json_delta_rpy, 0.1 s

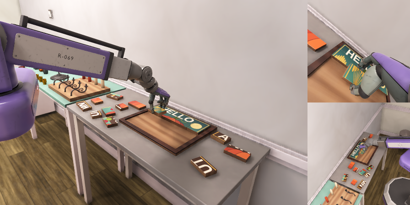R 633 248 804, 0 0 -100, 94 34 0, 46, tips 15 15 122, 24 77 123, 6 77 123, -8 28 65, -17 31 57. Base. Camera 230 -632 1258, 36 84 -40, 92 -39 2

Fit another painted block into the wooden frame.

{"arm": {"position": {"x": -3.7, "y": 15.9, "z": -5.7}, "rotation": {"roll": 0.0, "pitch": 0.0, "yaw": 0.5}, "grip": 0.34}}
